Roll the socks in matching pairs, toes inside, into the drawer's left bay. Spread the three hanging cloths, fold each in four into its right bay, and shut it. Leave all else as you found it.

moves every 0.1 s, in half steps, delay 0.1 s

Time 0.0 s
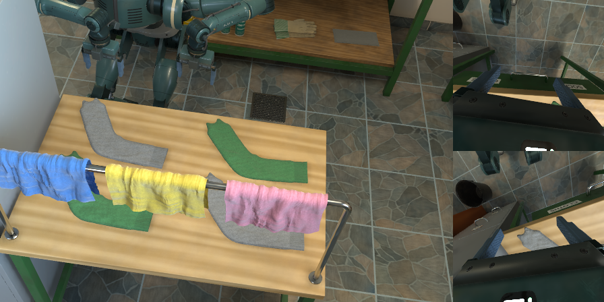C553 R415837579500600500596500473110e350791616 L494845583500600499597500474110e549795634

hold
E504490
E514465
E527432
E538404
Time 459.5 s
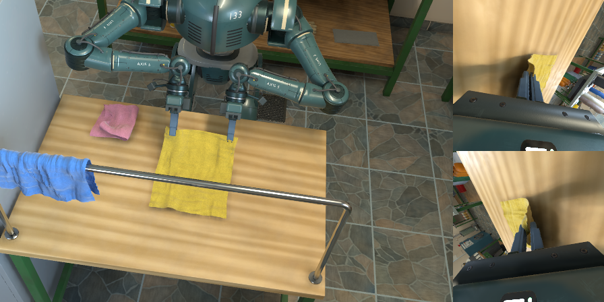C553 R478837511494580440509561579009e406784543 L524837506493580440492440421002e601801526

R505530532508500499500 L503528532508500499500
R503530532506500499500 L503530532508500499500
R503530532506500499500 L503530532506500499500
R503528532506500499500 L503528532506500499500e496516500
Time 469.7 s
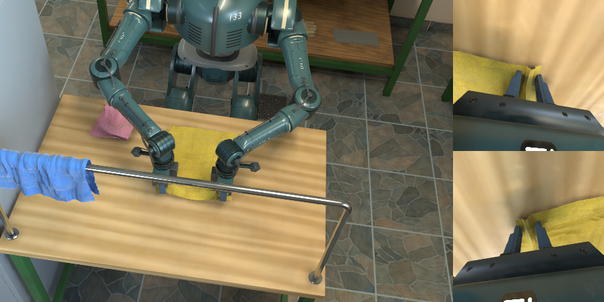C553 R473860476500600499511501599026e425796534 L521860470500600500490500401027e578801518

R501508506 L501508508
R501508506502500500495 L501508506500500500495
R499508508 L501508508
R499508506500500500496 L503508506502500500496
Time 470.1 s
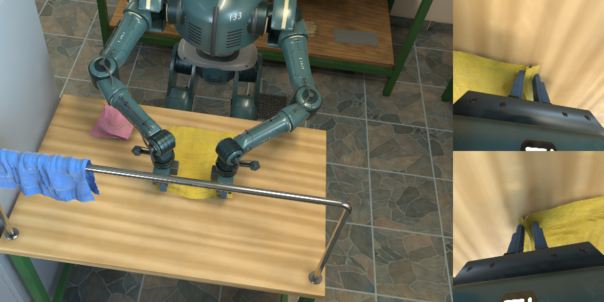C553 R473860477500600499511501599017e425796534 L521860471500600499490499401017e579801518

R499508506 L503510508
R499510506500500500496 L503508506502500500496
R499508508 L501508508
R499508506502500500497 L501508506500500500497
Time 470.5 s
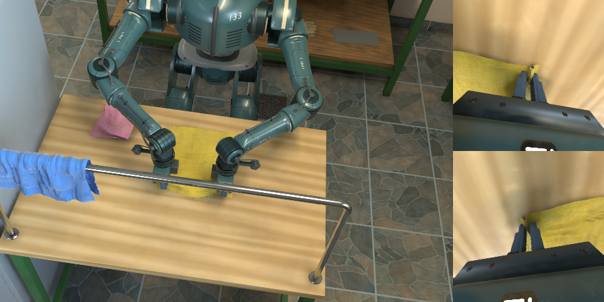C553 R473860478500600499511501599009e424796535 L521860472500600500489500401009e580801518

R501510508 L501508508
R501508508 L503508508
R501508508 L503508508
R499508506502500500495 L501508506
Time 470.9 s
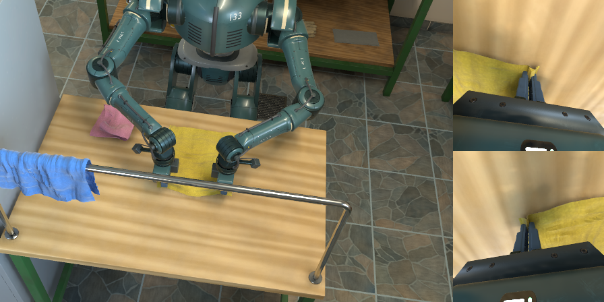C553 R473860479500600499510501599004e423796535 L521860473500600499490499401004e581802519

L501508506
R498510504
hold
hold
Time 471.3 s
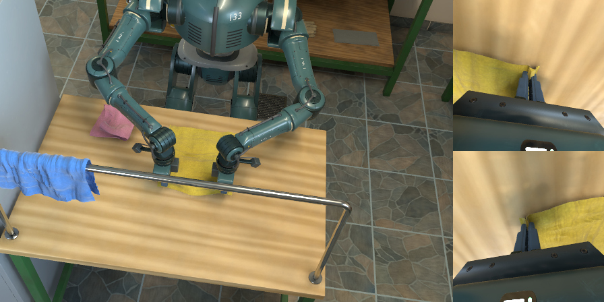C553 R473860480500600499510501599002e423796535 L521860474500600499490499401004e581802519

hold
R498504504 L500504504
R499496506500502500500 L503496506
R499486508 L503486508500500498495
R501472510498500500500 L501474510498500500500
R501466512496500500500 L500468514498502500500
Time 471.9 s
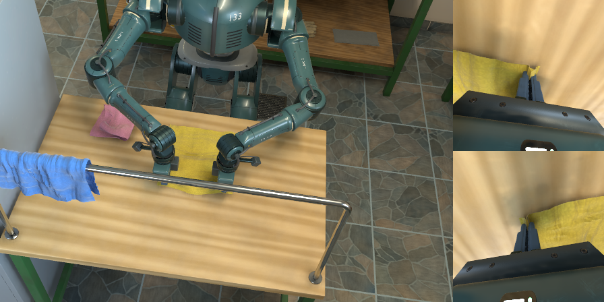C553 R473859481500600499511501599002e421795536 L522859475500600499490499401002e582801519

R502468516 L502468518498502500500
R500472518498502502500 L502472520498500500500
R502472520496500502500 L504472522496500500500
R502472522496500500500 L503472524496500500500
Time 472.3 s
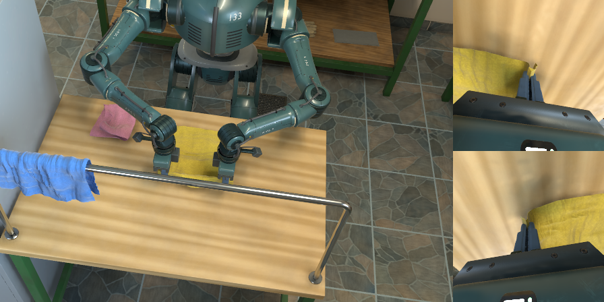C553 R473853484500600497512503599002e418792537 L522852478500600497489497401002e585799519

R501474526496500500500 L503474526496500500500
R501478530496500500500 L501478530496500500500
R503480532496500500500 L503480532
R503484532 L503484532496500500500
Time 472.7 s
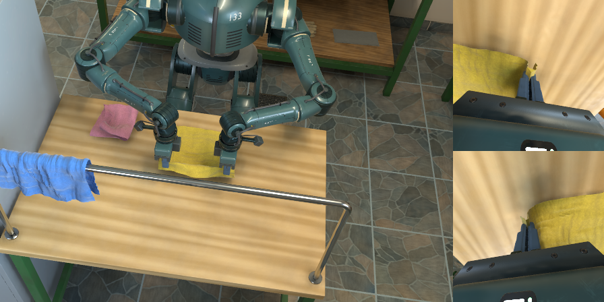C553 R473847489499600493511507599002e414790538 L522846484500600494489494401002e589797520

R503490532496500500500 L503490532496500500500
R503494532496500500500 L504494534496500500500
R504496534496500500500e483490510 L504496536496500500500
R502496534496500500500 L504498536496500500500e513496505
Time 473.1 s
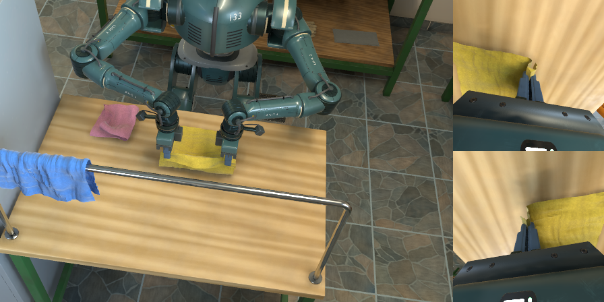C553 R474844496499600491511510599002e411789541 L523844491499600491489491401002e593797521

R502498536496500500500 L504498536496500500500
R502498536496500500500 L502498536496500500500
R504502536496500500500 L504502536496500500500
R504504534 L504504534
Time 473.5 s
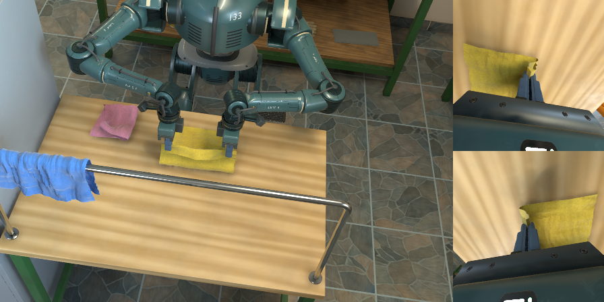C553 R475844503499599487511513599002e407788543 L523843498499599488489488401002e596797522

R503508532498500500500 L504506534498500500500
R501512532498500500500 L504510534498500500500
R502516534498500500500 L503516532498500500500
R501518532498500500500 L501518532498500500500
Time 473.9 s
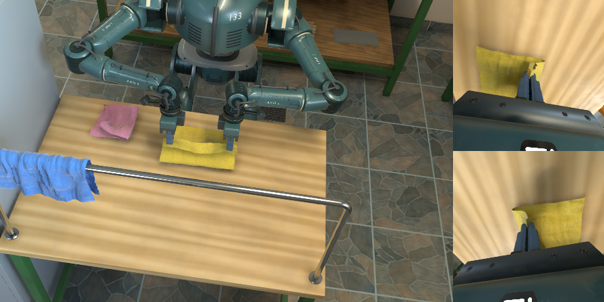C553 R475845510499599485511515598002e405789544 L524845505499599486489486402002e599798524

R503520532498500500500 L501520532498500500500
R503520530496500500500 L503520530496500500500
R503520530 L503520530
R503522528498500500500 L503520528
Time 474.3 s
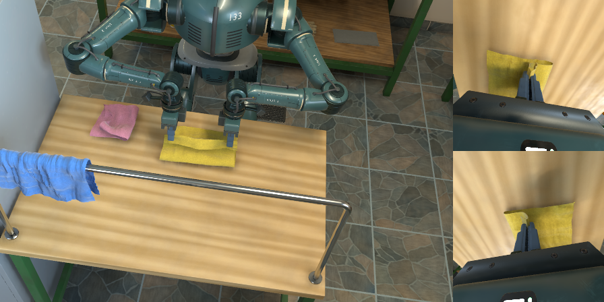C553 R476849517498599483511517598002e404791546 L525849512499599484489484402002e600801525

R503524526 L503524528498500500500
R503524524498500500500 L503526526
R502524522 L503524524
R502518516 L502516516
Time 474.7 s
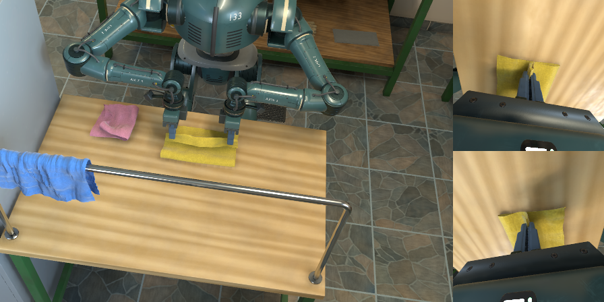C553 R477854523498598482511518598002e404794546 L525854518498598482489482402002e601804526

R501512512 L501512510
R501506506 L498506504498500500500
hold
hold
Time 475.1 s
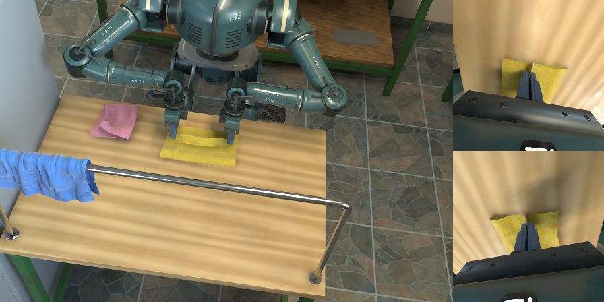C553 R477857525498598482511518598002e404796547 L526856520498598482489482402002e601805527

hold
hold
R500500500500500500510 L500500500502500500510
R500500500502500500506 L500500502504500500507
R500500502504500500507 L500500502504500500506
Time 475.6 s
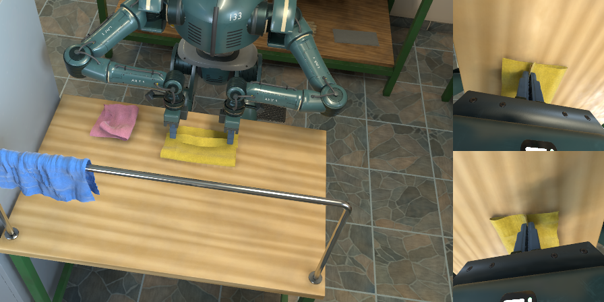C553 R477857525498598482511518598006e404796547 L525856520499598482489482402007e601805527

R500500504506500499500 L500500504506500499500
R501502506506500501506 L501500506506500499506
R501502506506500501500 L501502508506500499500
R501502508504500500508 L501502508506500501500
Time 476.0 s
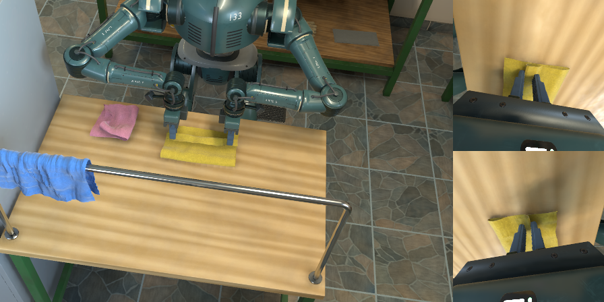C553 R477857526498599486511514598012e404796547 L525856521499599486489486402019e601805527

R501502512504500500500 L501502512
R502502516506500499500 L502502516504500500500
R502502518 L502502520506500497500
R502502520504500500500 L502502520506500499503
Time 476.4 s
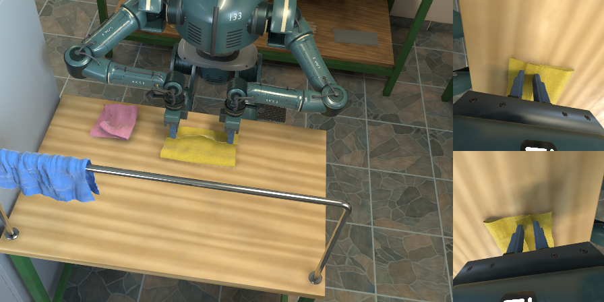C553 R477857529498599489511511599020e404796547 L526857524499599489489489401019e601806527

R503504526504500500500 L503504524
R503502528 L505504528502500500500
R503502530502500500500 L505502530
R503502528502500500500 L503500530502500500500
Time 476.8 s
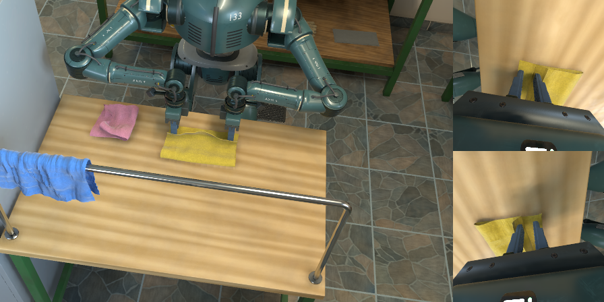C553 R478858534499600492511508599020e404797547 L526857529499600492489492401022e601807528

R503502528 L503500528502500500500
R503500526502500500500 L503500526504500500500e500498498
R503500526504500500500e500496498 L503500526
R503500524 L503500524
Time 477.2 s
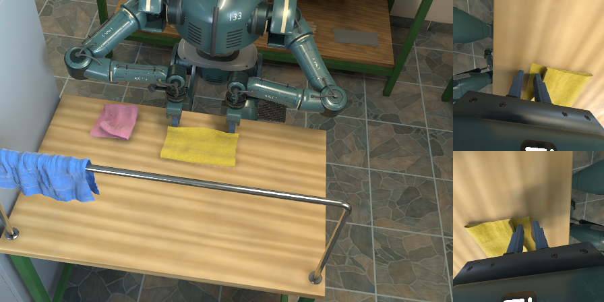C553 R478858539499600493511507599020e404798547 L527857534499600494489494401022e602808528

R502500518 L502500518
R501502512 L501500512
hold
R502500502
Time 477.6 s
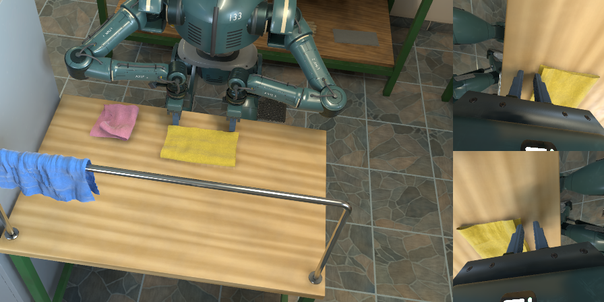C553 R479858543499600494511506599020e404798547 L527857538499600494489494401022e601808528

hold
hold
R500488498502502500503 L502490496
R502474498504506498506 L505476491500500500504
